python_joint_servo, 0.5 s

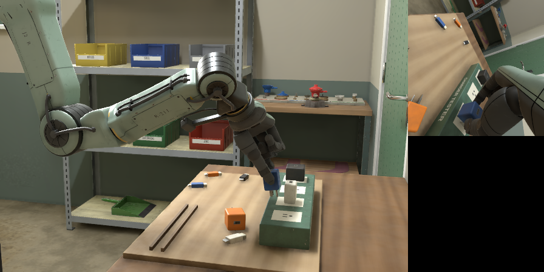R joints 10 12 105 40 -92 -94, 618 41 919, 47 -3 -88, 8 100 1, 16, tips 20 31 148, 20 79 150, 8 53 81, -13 49 73. Torso joints 684. Base. Camera 641 -974 1201, -16 97 -20, 99 16 1
arm.servo_j([0.171, 0.215, 1.829, 0.693, -1.608, -1.644])
arm.gripper.move(0.016)
arm.move_thumb(0.020, 0.031, 0.148)
arm.move_index(0.020, 0.079, 0.150)
arm.move_middle(0.008, 0.053, 0.081)
arm.move_ring(-0.013, 0.049, 0.073)
torso.move(0.684)
base.move(0.000, 0.000, 0.000)

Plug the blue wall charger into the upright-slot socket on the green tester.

arm.servo_j([0.304, 0.384, 1.598, 0.725, -1.713, -1.720])
arm.gripper.move(0.001)
arm.move_thumb(0.020, 0.035, 0.148)
arm.move_index(0.021, 0.073, 0.149)
arm.move_middle(0.008, 0.053, 0.082)
